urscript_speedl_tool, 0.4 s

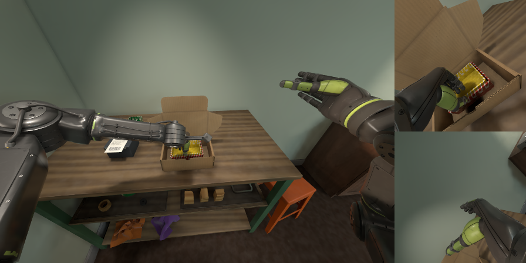R 244 98 339, -66 -4 75, 75 4 66, 96, tips 15 -12 123, 21 106 124, 4 106 125, -13 107 122, -28 104 102. L -53 436 427, 0 100 8, -2 8 -100, 14, tips 15 -30 125, 21 -59 127, 4 -57 124, -13 -58 122, -28 -56 109. Base. Head 0 37. Camera 512, 0 61 80, 100 0 0

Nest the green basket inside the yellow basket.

speedl(in_tool([0.000, 0.000, 0.000, 0.00, 0.00, 0.00]), a=5) # right
rq_move(0) # right
set_thumb([0.000, 0.000, 0.000]) # right
set_index([0.000, 0.000, 0.000]) # right
set_middle([0.000, 0.000, 0.000]) # right
set_ring([0.000, 0.000, 0.000]) # right
set_little([0.000, 0.000, 0.000]) # right
speedl(in_tool([-0.063, -0.010, -0.163, 0.02, -0.01, 0.00]), a=5) # left
rq_move(158) # left
set_thumb([0.000, -0.003, 0.001]) # left
set_index([-0.001, -0.005, 0.001]) # left
set_middle([0.000, -0.019, 0.002]) # left
set_ring([0.000, -0.009, -0.003]) # left
set_little([0.001, -0.018, 0.000]) # left
set_base([0.000, 0.000, 0.000])
set_head([0.00, 0.00])
